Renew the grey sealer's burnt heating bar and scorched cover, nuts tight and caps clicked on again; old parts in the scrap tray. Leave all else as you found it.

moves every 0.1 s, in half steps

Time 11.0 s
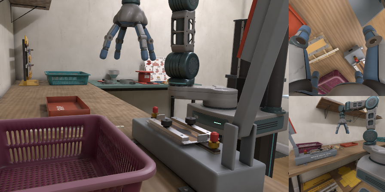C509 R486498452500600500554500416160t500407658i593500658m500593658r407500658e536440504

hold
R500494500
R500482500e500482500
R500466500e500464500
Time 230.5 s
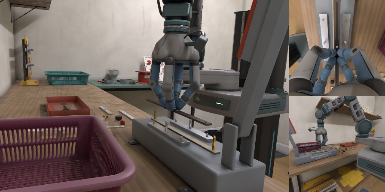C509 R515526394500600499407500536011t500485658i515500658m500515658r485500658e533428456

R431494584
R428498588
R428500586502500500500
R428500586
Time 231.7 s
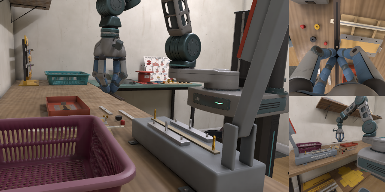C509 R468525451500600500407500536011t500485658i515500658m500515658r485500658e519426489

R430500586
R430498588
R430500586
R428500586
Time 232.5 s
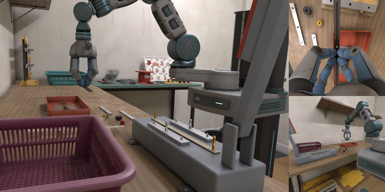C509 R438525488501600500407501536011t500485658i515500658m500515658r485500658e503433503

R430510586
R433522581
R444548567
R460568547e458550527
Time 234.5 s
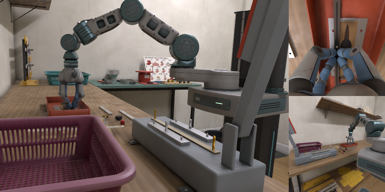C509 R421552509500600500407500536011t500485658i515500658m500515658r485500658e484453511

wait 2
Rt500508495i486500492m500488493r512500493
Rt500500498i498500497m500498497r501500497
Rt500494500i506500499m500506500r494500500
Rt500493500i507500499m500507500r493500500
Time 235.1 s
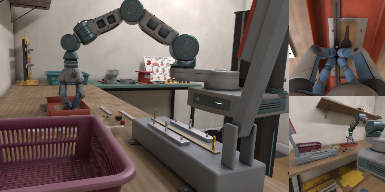C509 R421552509500600500407500536016t500482657i517500657m500517657r483500657e484453511

Rt500493501i508500501m500508501r493500501
Rt500497501i504500501m500504501
Rm500501500r499500500
R500496500
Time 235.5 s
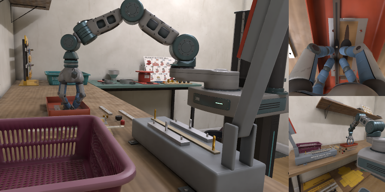C509 R421552509500600500407500536026t500477658i523500658m500523658r478500657e484453511

R500482500t500501500
R500468500
R500460500500498500500
R500454498500494500500
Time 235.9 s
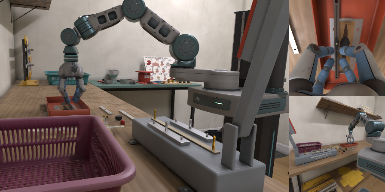C509 R421546509500600500407500536025t500478658i523500658m500522657r478500657e486450511

R504436491500482500500
R508422477500470500500
R518424450500464500500
R527440426500460498500
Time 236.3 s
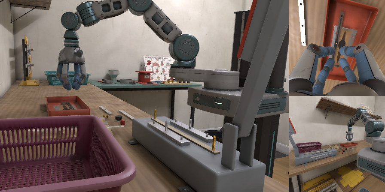C509 R423529501499600500401499513025t500478658i523500658m500522657r478500657e491443508

R534466407500458498500
R536486399500460500500
R538498395500460500500
R538500395500460498500e516494458
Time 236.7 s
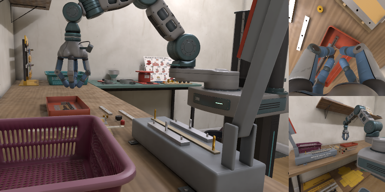C509 R430526482499600500401499486025t500478658i523500658m500522657r478500657e497438499

R538500395500460498500e514498458
R538500397500460500500
R537500393498458500500
R539500393498458500500
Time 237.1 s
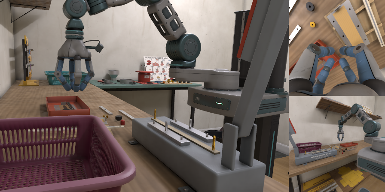C509 R440526456500600500412500453025t500478658i523500658m500522657r478500657e500437489

R538500395500460500500
R538500397500460500500
R537508395500460500500
R535518401500460500500
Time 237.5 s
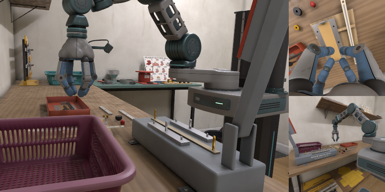C509 R448527434500600500430500429025t500478658i523500658m500522657r478500657e502439477

R531542414500460500500
R523562435500462500500
R513564464498472500500
R505550487498480500500e489526492
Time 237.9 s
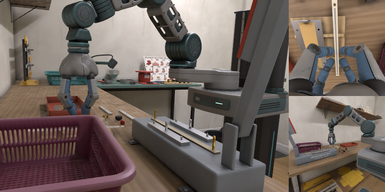C509 R452540422500600500450500414025t500478658i523500658m500522657r478500657e501444466

R502526498
R500508502
hold
R500500502500500500500
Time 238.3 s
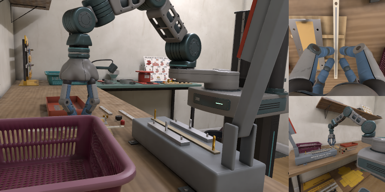C509 R452542422500600500452500412025t500478658i523500658m500522657r478500657e500446466

hold
R500502500
R498512502
R493524503
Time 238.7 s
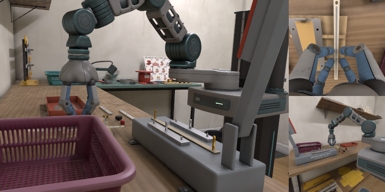C509 R452544422500600500452500412025t500478658i523500658m500522657r478500657e500447466

R495526503500502500500
R498522502
R500518500
R500516502
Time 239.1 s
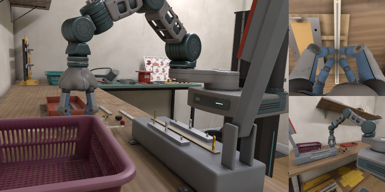C509 R451548422500600500451500413025t500478658i523500658m500522657r478500657e498449465

R500510500
hold
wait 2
Rt500506500i494500500m500495500r504500500
hold
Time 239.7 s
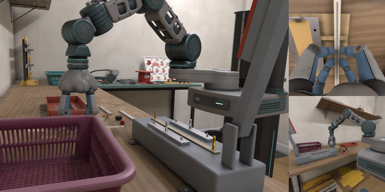C509 R451549422500600500451500413023t500479658i522500658m500521657r478500657e498449465

Rt500506499m500495500r504500500
Rt500506499i494500499m500495500r504500500
Rt500506500i494500500m500495500r504500500
Rt500502500i497500500m500495500r504500500
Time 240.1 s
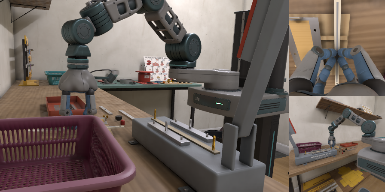C509 R451549422500600500451500413011t500486658i516500658m500516658r483500657e498449465

Rt500499499i500500499m500500499r505500500
Rm500501499r502500500
Rt500507497i490500496m500492496r506500497
Rt500512496i483500493m500484493r512500493
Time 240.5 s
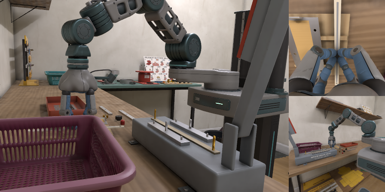C509 R451549422500600500451500413011t500486657i516500658m500516657r485500658e498449465

Rt500515493i478500489m500479489r518500489
hold
Rt500515492
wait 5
R500496500
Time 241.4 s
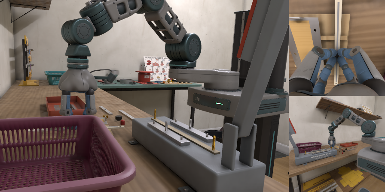C509 R451549422500600500451500413010t500486658i516500659m500515658r485500658e498449465

R500484500500498500500
R500466500500490500500
R500450500500478500500
R504432499500466500500
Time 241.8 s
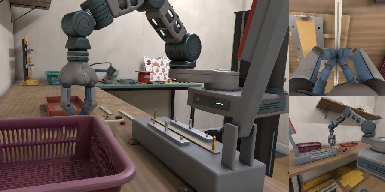C509 R451542422500600500459500409010t500486658i516500659m500515658r485500658e500447466

R511414496500454500500
R529414485500448500500
R557434470500446500500
R577460460502446500500
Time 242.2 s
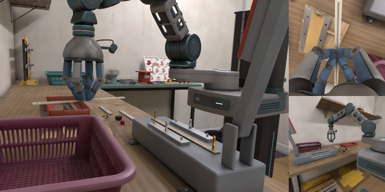C509 R458526419500600499495499400010t500486658i516500659m500515658r485500658e506439469

R588482456502446500500
R590496454500446498500
R593500453500446498500
R593500453500448500500
